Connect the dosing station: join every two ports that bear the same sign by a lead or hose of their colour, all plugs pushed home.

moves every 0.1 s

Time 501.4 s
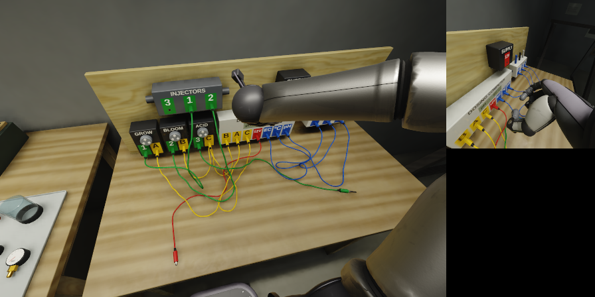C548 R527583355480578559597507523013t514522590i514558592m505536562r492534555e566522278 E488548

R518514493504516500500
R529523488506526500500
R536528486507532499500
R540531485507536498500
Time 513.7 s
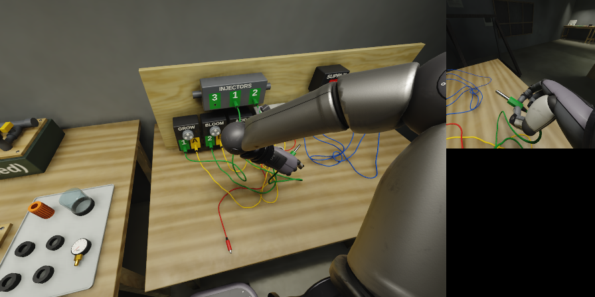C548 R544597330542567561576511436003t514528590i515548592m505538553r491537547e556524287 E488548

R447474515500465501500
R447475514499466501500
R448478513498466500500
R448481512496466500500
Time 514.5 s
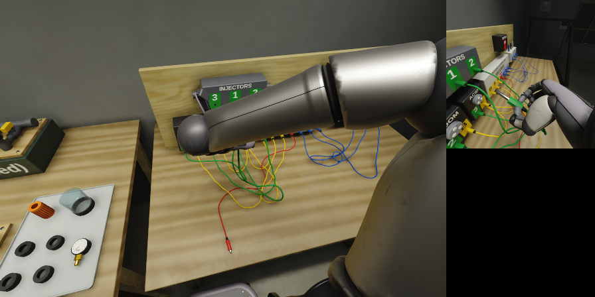C548 R508586339489574567599508508003t514528590i515548592m505538553r491537547e549519283 E488548

R463502531490478497500t501513493i503487491
R473507540490486497500t501515492i503485490
R482511545490493498500t502518490i504483487
R488511542491497498500t502520488i504481485
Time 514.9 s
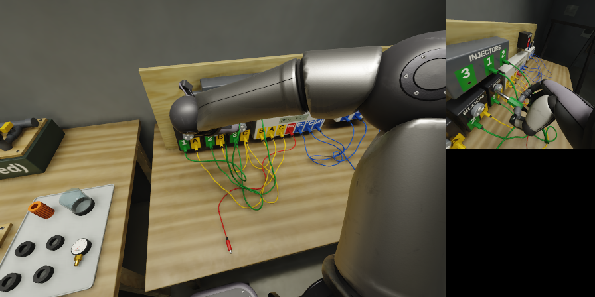C548 R498588352481581555597507523003t513528590i516548592m505538553r491537547e545523289 E488548

R493508529t503522486i504479483
Rt504524484i505478481
Rt504522486i505479483
Rt503518490i504482487m500500499r500500499
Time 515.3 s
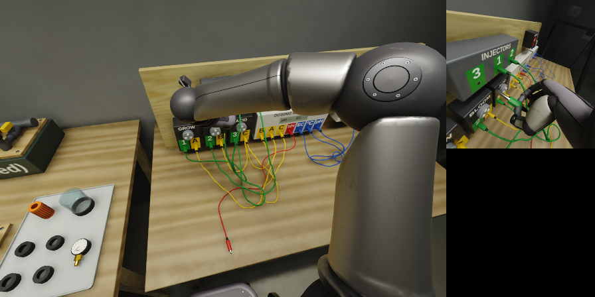C548 R497590357482584552597507523002t513528590i516548592m505538553r491537547e542526293 E488548

Rt502513493i503486491
Rt502511494i503488492
hold
Rr500500501
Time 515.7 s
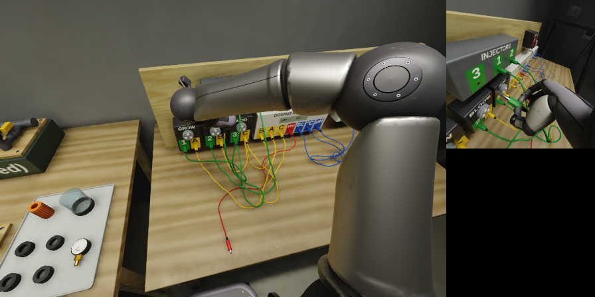C548 R497590357482583552597507524003t513528590i515548592m505538552r491537546e542526293 E488548

R500499499
hold
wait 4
R500500504494501499500
R499501510488502498500
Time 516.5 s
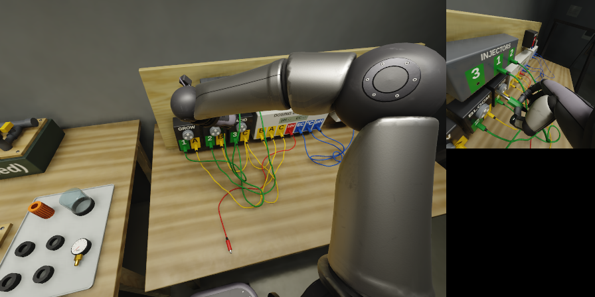C548 R497590357482584551597507523003t513528590i515548592m505538552r491537547e542527293 E488548

R498502517483503497500
R497503521483503496500
R496502522487502497500
R495502521t502513494i503487491m500500501
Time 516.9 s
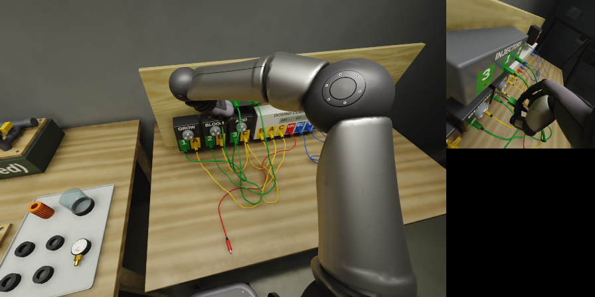C548 R497591364487593534598507518003t513528590i515548592m505538552r491537547e537532298 E488548

R496501514t502515492i503485489
R498500507t502511494i503488492
hold
hold
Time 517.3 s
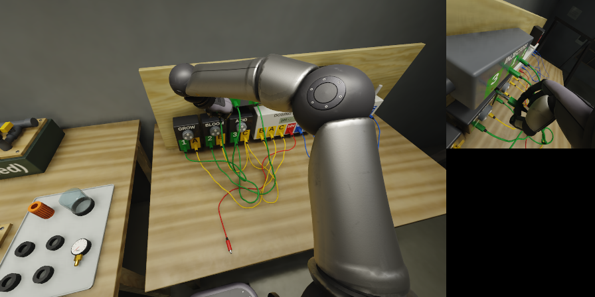C548 R496592367487594533598507518003t513528590i515548592m505538553r491537547e534534300 E488548

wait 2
R499499501501498500500
R498499502501497500500
R498498504
R498499505
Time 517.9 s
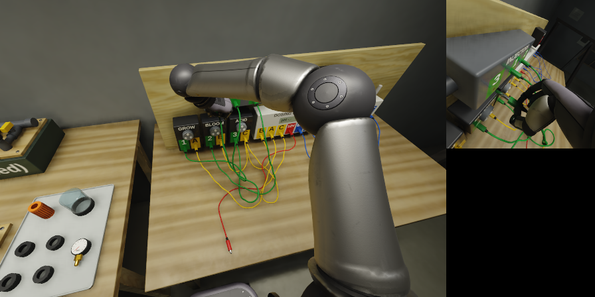C548 R496592368487593533598507521003t513528590i515548592m505538553r491537547e534534300 E488548

R498499505
R498499505
hold
hold
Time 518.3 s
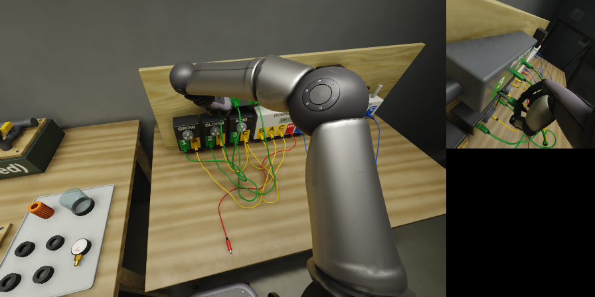C548 R495592370486593533598507521003t513528590i515548592m505538553r491537547e533535301 E488548

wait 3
R499499500
R499499502
R498500504
R498500506
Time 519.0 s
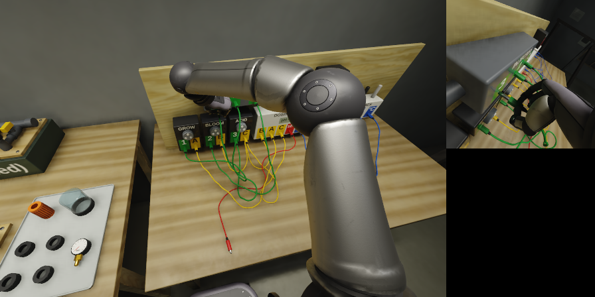C548 R495592371486593533598507521003t513528590i515548592m505538553r491537547e533536301 E488548

R497499506
R497499506
R496500507t502514493i503486490
R496501509t503516492i504484489
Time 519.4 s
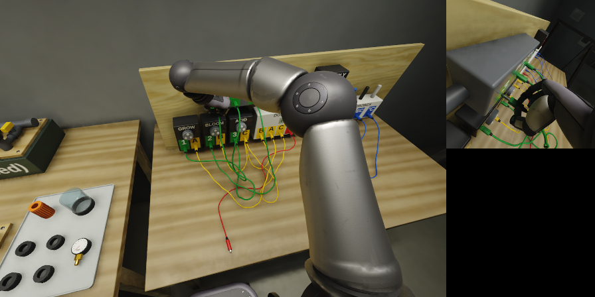C548 R494592373487593533598507521003t512528590i515548592m505538553r491537547e531537302 E488548

R495501510t503519490i504482487
R494500509t504521488i505480485
R494499509t504523486i505478482
R494499510t506523485i506477481
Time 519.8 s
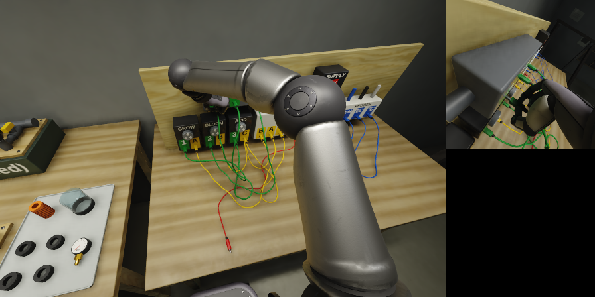C548 R493592375487593533598507520002t511529590i515549592m505538553r491537547e528539304 E488548

R495499512i506477480
R495500513
R496501514
R495502513
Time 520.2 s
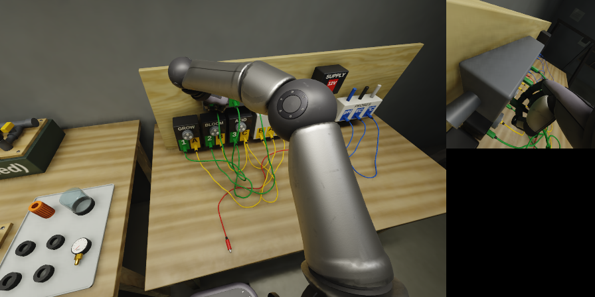C548 R493592377487593533598507520002t510529590i515549593m505538553r491537547e527541304 E488548

R494502511
R493501509
R493500509
R494500509
